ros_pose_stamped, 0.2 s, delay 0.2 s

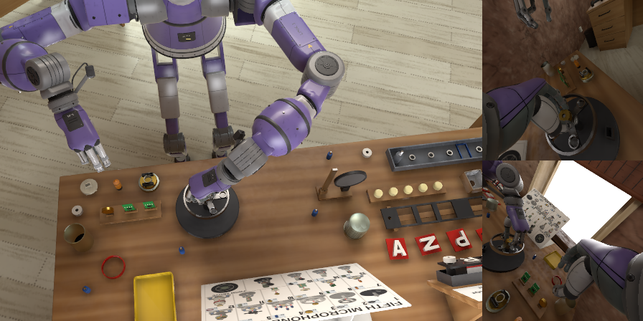R 468 -245 244, 20 7 -98, 92 33 21, 36, tips 15 21 124, 24 72 125, 6 72 125, -10 40 66. L 540 -6 103, 1 1 -100, -6 100 1, 20, tips 16 -28 124, 24 -63 125, 6 -63 125, -10 -42 56. Base. Camera 988 -13 1147, -45 10 -89, 16 99 3
right_pose: {position: {x: 0.4676, y: -0.2450, z: 0.2437}, orientation: {x: 0.572, y: 0.813, z: 0.087, w: 0.064}}
right_gripper: {position: 0.0359}
right_thumb: {thumb_x: 0.0151, thumb_y: 0.0212, thumb_z: 0.1241}
right_index: {index_x: 0.0236, index_y: 0.0722, index_z: 0.1254}
right_middle: {middle_x: 0.0060, middle_y: 0.0721, middle_z: 0.1253}
right_ring: {ring_x: -0.0097, ring_y: 0.0399, ring_z: 0.0661}
left_pose: {position: {x: 0.5404, y: -0.0064, z: 0.1026}, orientation: {x: -0.030, y: 1.000, z: 0.004, w: 0.005}}
left_gripper: {position: 0.0200}
left_thumb: {thumb_x: 0.0162, thumb_y: -0.0283, thumb_z: 0.1240}
left_index: {index_x: 0.0242, index_y: -0.0633, index_z: 0.1247}
left_middle: {middle_x: 0.0060, middle_y: -0.0633, middle_z: 0.1249}
left_ring: {ring_x: -0.0100, ring_y: -0.0422, ring_z: 0.0564}
base: {forward: 0.0000, left: 0.0000, turn_left: 0.000}

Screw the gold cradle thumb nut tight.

right_pose: {position: {x: 0.4677, y: -0.2454, z: 0.2434}, orientation: {x: 0.572, y: 0.813, z: 0.087, w: 0.063}}
right_gripper: {position: 0.0361}
right_thumb: {thumb_x: 0.0152, thumb_y: 0.0209, thumb_z: 0.1242}
right_index: {index_x: 0.0236, index_y: 0.0719, index_z: 0.1255}
right_middle: {middle_x: 0.0060, middle_y: 0.0723, middle_z: 0.1253}
right_ring: {ring_x: -0.0097, ring_y: 0.0399, ring_z: 0.0654}
left_pose: {position: {x: 0.5410, y: -0.0067, z: 0.1026}, orientation: {x: 0.398, y: 0.917, z: 0.003, w: 0.001}}
left_gripper: {position: 0.0049}
left_thumb: {thumb_x: 0.0144, thumb_y: -0.0418, thumb_z: 0.1205}
left_index: {index_x: 0.0228, index_y: -0.0583, index_z: 0.1234}
left_middle: {middle_x: 0.0059, middle_y: -0.0568, middle_z: 0.1223}
left_ring: {ring_x: -0.0100, ring_y: -0.0432, ring_z: 0.0554}
